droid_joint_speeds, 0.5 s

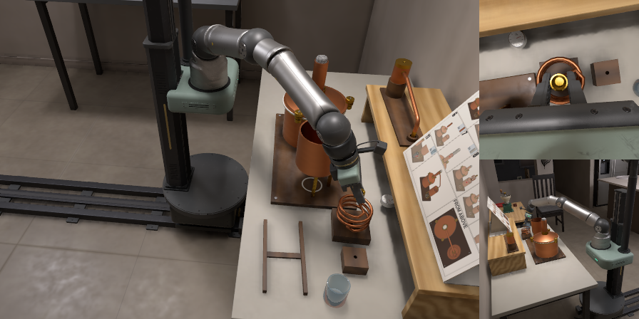R joints 57 63 0 40 24 62 -61, 532 -607 845, 45 -4 -89, -8 -100 0, 24. Torso joints 402. Base. Camera 282 -1342 1596, -7 74 -67, 100 10 1

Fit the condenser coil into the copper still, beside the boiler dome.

[0.00, -0.02, -0.01, -0.06, -0.01, 0.08, 0.03, 0.99, 0.000, 0.000, 0.000, 0.000]
